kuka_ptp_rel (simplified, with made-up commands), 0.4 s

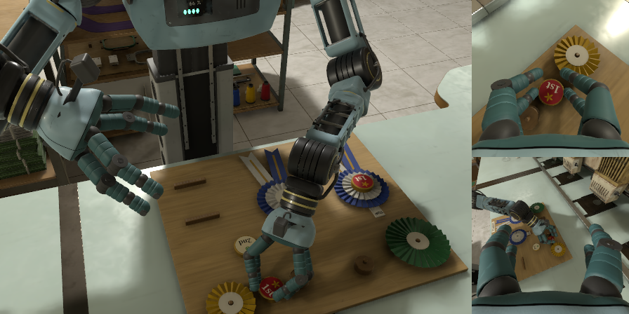R joints 37 45 -6 101 -82 87 -123, 521 -212 1150, 30 80 -52, 91 -40 -8, 112, tips 19 -66 131, 19 66 131, -19 66 131, -19 -66 131. L joints 38 10 -54 78 36 -53 90, 571 -63 855, 45 -50 -74, -74 -67 0, 24, tips 19 22 130, 19 -18 129, -19 -27 131, -19 30 131. Torso joints 734. Base. Camera 943 -266 1510, -70 27 -66, 35 94 0

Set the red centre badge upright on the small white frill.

R: PTP_REL {A1 0.02, A2 -0.01, A3 -0.01, A4 -0.05, A5 0.00, A6 0.01, A7 -0.03}
L: PTP_REL {A1 0.02, A2 -0.02, A3 0.00, A4 -0.05, A5 0.01, A6 0.01, A7 -0.01}
L: GRIP(33.3)
L: SET_thumb({thumb_x 0.0, thumb_y 5.1, thumb_z 1.7})
L: SET_index({index_x 0.0, index_y -9.9, index_z 2.8})
L: SET_middle({middle_x 0.0, middle_y -10.1, middle_z 3.2})
L: SET_ring({ring_x 0.0, ring_y 8.3, ring_z 3.0})
